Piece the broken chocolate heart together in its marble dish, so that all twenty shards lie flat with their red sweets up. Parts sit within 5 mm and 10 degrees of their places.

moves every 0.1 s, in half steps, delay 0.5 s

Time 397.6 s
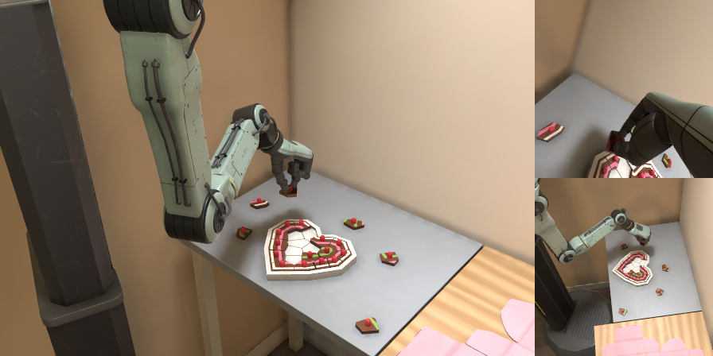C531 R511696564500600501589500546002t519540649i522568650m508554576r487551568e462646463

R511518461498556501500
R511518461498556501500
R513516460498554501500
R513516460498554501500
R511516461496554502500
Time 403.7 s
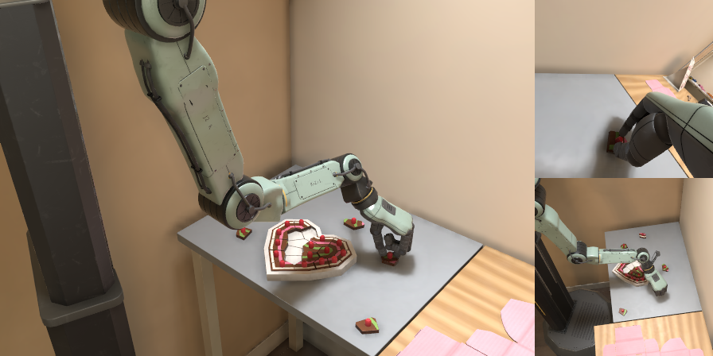C531 R571722525500600500597500474004t519540649i521572650m508552589r487548580e479643472

Rt501511497i501491496m500500496r500500496
R500496500
R500488500i502490497m500500496r500500496
R500476500m500500496
R497466499r500500497
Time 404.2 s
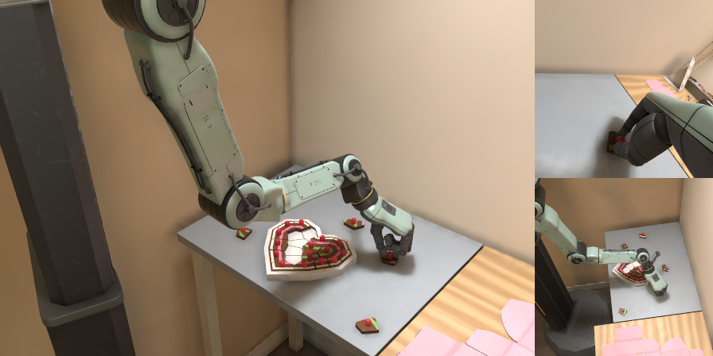C531 R571722525500600500597500474001t519541649i521569650m508552589r487548579e479643472

R484462499500502500500m500500496r500501497
R463464499
R438468498500506500500i501491497m500500496r500501497
R418472497498508501500
R408484496498508501500t502510497m500501497r500501498
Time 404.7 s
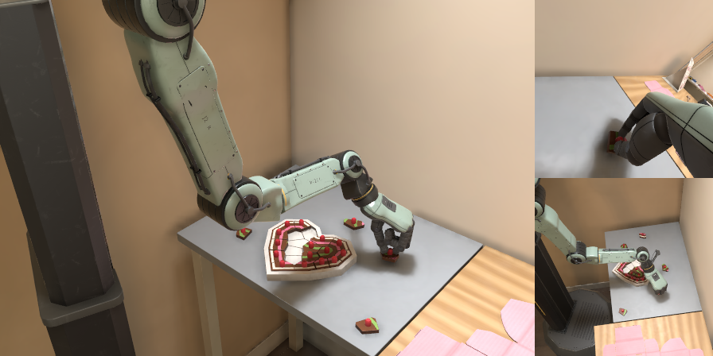C531 R571717525500600500597500474000t519542648i522569650m508553582r487548573e478644471

R403496496500508500500
R402502497500510500500m500501498r500502498
R402502498499510503500
R402502498499508503500
R404502498499508503500
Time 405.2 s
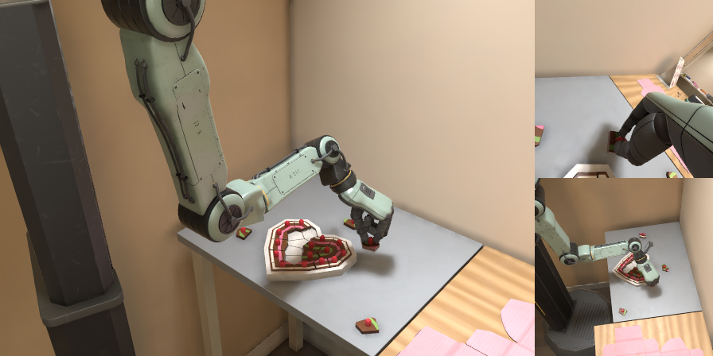C531 R553709524501600500595499469000t519542648i522569650m508553578r487550569e468646463

R408504496499508503500
R418508497501508502500
R436512497501506502500
R454514499499504503500
R475512499
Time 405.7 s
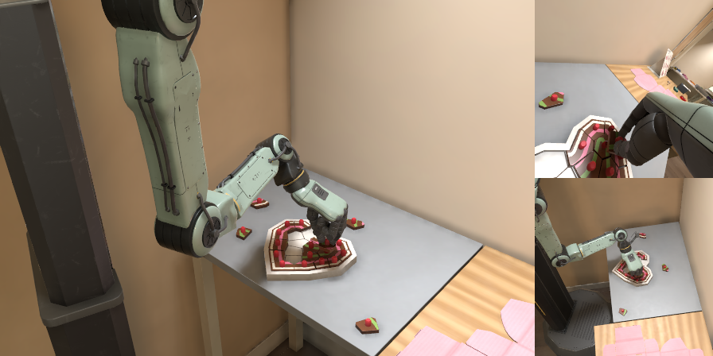C531 R526709523501600500592499461001t520542648i522569650m508554576r487551567e460647453

R489508501
hold
hold
R500500500501500502500
hold
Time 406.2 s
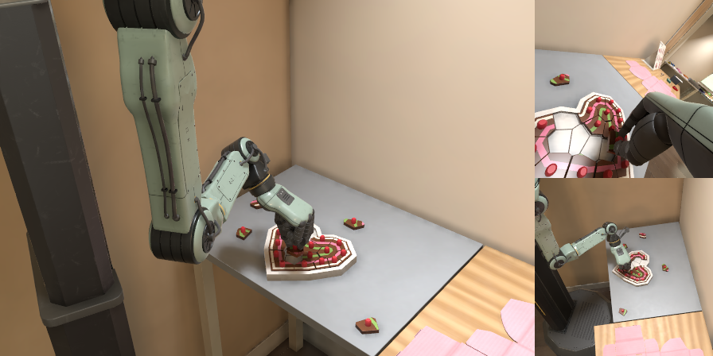C531 R511711523501600500590499456001t520542648i522569650m508554576r487551567e458647450

hold
R501510502500502500500
R502520504
R501524502
R500520500
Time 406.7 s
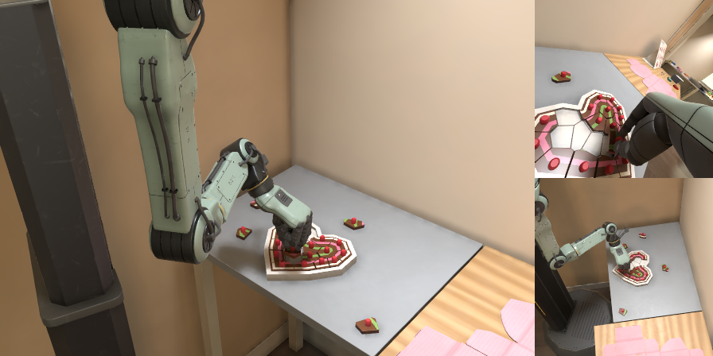C531 R510712523500600500590500456001t520542648i522569650m508554576r487551567e458647450

R500512500
hold
hold
hold
R499502498
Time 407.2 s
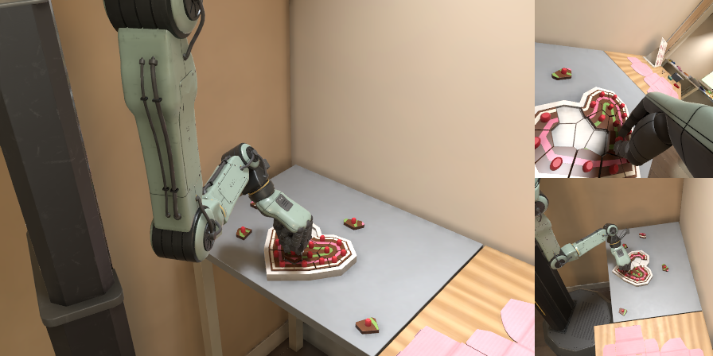C531 R510717523500600500590500456001t520542648i522569650m508554576r487551567e459647451

R499504498500498500500t501508498i501493498
R499504498t500503499i500498499
R499502498500498500500t500499500i500501500
hold
R500496500t500499500
Rt500499500i500501500
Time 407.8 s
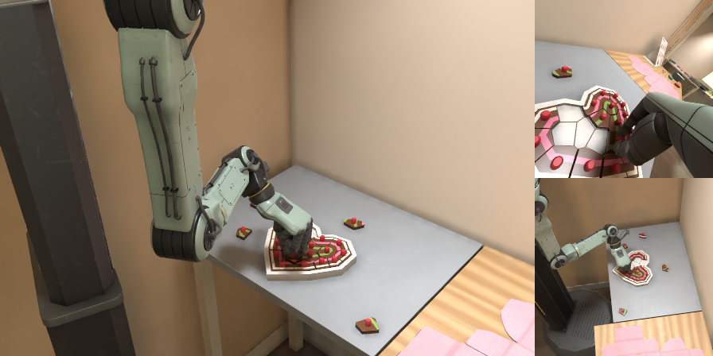C531 R510717523500600500590500456001t520542648i522569650m508554576r487551567e459647451

Rt500497500i499503500
Rt500495500i499505500
Rt500497500m500500502r500499503
Rm500496505r500498507
R500498500i500502500m500500507r500497508
